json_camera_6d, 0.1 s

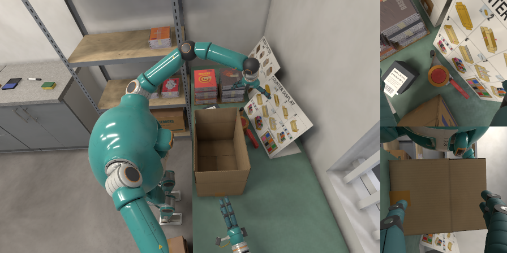R 142 338 819, -29 -76 58, -9 -58 -81, 126, tips 0 -75 146, 12 74 146, -12 74 147. L 333 -184 1059, 27 35 90, 83 38 -40, 126, tips 0 102 126, 12 -102 129, -12 -102 129. Base. Camera 1015, -9 -63 -78
{"right": {"position": [0.142, 0.338, 0.819], "rotation": [-0.952, 0.287, -0.102, -0.090, -0.584, -0.806], "gripper": 0.126, "thumb": [0.000, -0.075, 0.146], "index": [0.012, 0.074, 0.146], "middle": [-0.012, 0.074, 0.147]}, "left": {"position": [0.333, -0.184, 1.059], "rotation": [0.480, -0.856, 0.193, 0.835, 0.378, -0.401], "gripper": 0.126, "thumb": [0.000, 0.102, 0.126], "index": [0.012, -0.102, 0.129], "middle": [-0.012, -0.102, 0.129]}, "base": [0.000, 0.000, 0.000]}

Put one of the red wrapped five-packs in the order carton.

{"right": {"position": [0.141, 0.338, 0.819], "rotation": [-0.952, 0.291, -0.097, -0.094, -0.577, -0.811], "gripper": 0.126, "thumb": [0.000, -0.075, 0.146], "index": [0.012, 0.074, 0.147], "middle": [-0.012, 0.074, 0.147]}, "left": {"position": [0.333, -0.184, 1.058], "rotation": [0.478, -0.856, 0.195, 0.836, 0.375, -0.402], "gripper": 0.126, "thumb": [0.000, 0.101, 0.126], "index": [0.012, -0.102, 0.129], "middle": [-0.012, -0.102, 0.129]}, "base": [0.000, 0.000, 0.000]}
